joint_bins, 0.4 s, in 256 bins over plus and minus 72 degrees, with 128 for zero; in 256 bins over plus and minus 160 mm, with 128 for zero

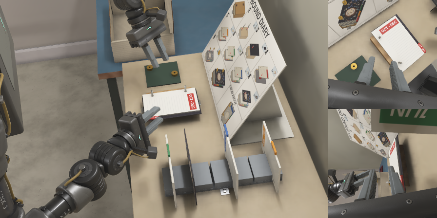R joints -8 11 -36 107 -2 -11 -101, 452 7 89, 77 62 -13, 7 -28 -96, 25. L joints 92 42 -121 111 -33 -11 -88, 517 194 127, 24 -40 -88, -86 -51 0, 32. Torso joints 834. Base. Camera 279 -1019 1100, 14 71 -69, 96 -27 -9

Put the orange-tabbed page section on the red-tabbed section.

139 149 129 147 111 117 134 58 128 128 128 128 128 128 128 74 128 128 128 128
